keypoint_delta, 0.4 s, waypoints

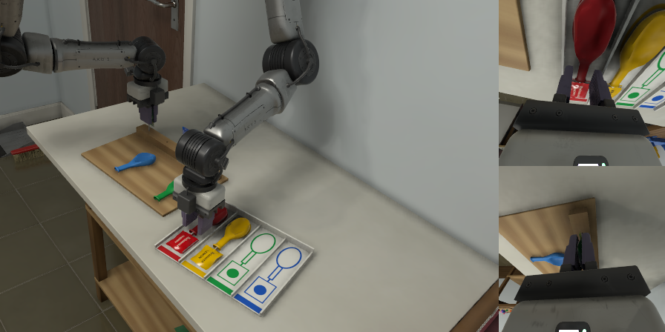R -208 598 1071, 0 100 0, 65 0 76, 6. L -41 640 717, 0 100 0, 82 0 -57, 30. Base. Camera 1470, 6 56 83, 99 -11 0

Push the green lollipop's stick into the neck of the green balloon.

R500473500504500504497500495 L484443519505499495496499503
